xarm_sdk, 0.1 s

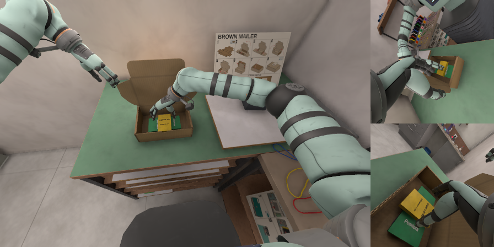R 519 23 75, 1 2 -100, 3 100 2, 77, tips 13 -5 104, 18 86 105, 4 84 105. L 571 205 231, 13 -7 -99, 50 87 1, 51, tips 12 -8 105, 18 -71 105, 3 -71 105. Base. Head -8 44. Camera 161 -10 503, 59 -10 -80, -14 -99 2
right.set_servo_cartesian([518.9, 23.0, 74.6, 178.9, 0.3, 178.3])
right.set_gripper_position(813)
right.move_thumb(12.9, -4.8, 104.4)
right.move_index(17.9, 86.3, 105.1)
right.move_middle(3.7, 83.5, 105.4)
left.set_servo_cartesian([571.0, 204.9, 231.2, 179.5, 8.6, 150.0])
left.set_gripper_position(539)
left.move_thumb(12.3, -7.6, 104.7)
left.move_index(17.9, -71.3, 105.2)
left.move_middle(3.3, -71.3, 105.3)
base.move(0.0, 0.0, 0.0)
head.move(-7.9, 43.9)

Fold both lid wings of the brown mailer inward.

right.set_servo_cartesian([524.3, 6.3, 119.0, 179.0, 1.0, 181.3])
right.set_gripper_position(667)
right.move_thumb(12.9, 3.7, 104.4)
right.move_index(17.9, 77.3, 105.1)
right.move_middle(3.7, 75.5, 105.4)
left.set_servo_cartesian([570.8, 204.8, 231.4, 179.4, 8.6, 150.0])
left.set_gripper_position(542)
left.move_thumb(12.5, -7.8, 104.7)
left.move_index(17.9, -71.5, 105.2)
left.move_middle(3.3, -71.0, 105.3)
base.move(0.0, 0.1, 0.0)
head.move(-7.8, 44.0)
